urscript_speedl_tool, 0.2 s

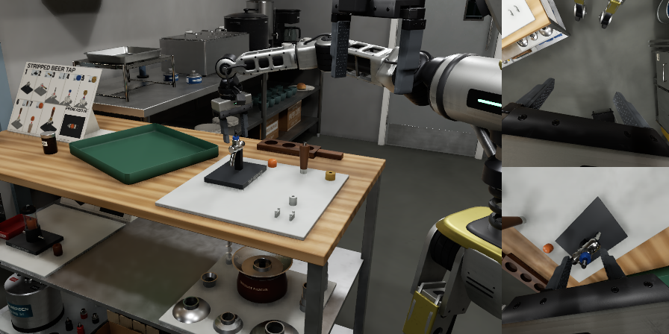R -46 413 1288, 9 99 6, -82 11 -56, 54. L 151 106 583, 0 100 0, 47 0 -88, 110. Base. Camera 1406, 0 37 93, 100 0 0

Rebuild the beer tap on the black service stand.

speedl(in_tool([0.004, -0.010, -0.077, 0.00, 0.00, 0.00]), a=5) # right
rq_move(129) # right
speedl(in_tool([0.000, 0.000, 0.000, 0.00, 0.00, 0.00]), a=5) # left
rq_move(0) # left
set_base([0.000, 0.000, 0.00])
